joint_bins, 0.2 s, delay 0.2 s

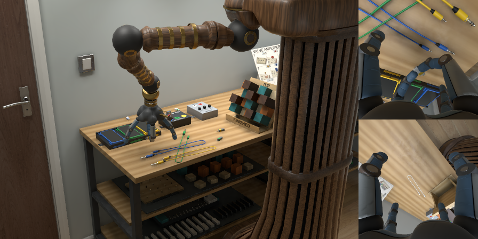R joints 100 82 -89 134 85 -96 -57, 411 -496 283, 0 0 -100, 0 100 0, 195, tips 0 -110 179, 109 0 179, 0 109 179, -109 0 179. L joints 80 96 -132 124 64 -50 31, 450 455 54, 7 0 -100, -93 36 -7, 9, tips 0 13 162, 115 0 177, 1 -15 162, -116 0 176. Torso joints 405. Base. Camera -1158 1356 938, 77 -51 -39, -55 -83 -1

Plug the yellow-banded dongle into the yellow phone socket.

129 126 124 128 124 129 128 255 128 128 128 128 128 128 128 128 128 128 128 128 118 125 126 126 121 128 89 0 128 128 128 128 128 128 128 128 128 128 128 128 135 128 128 128
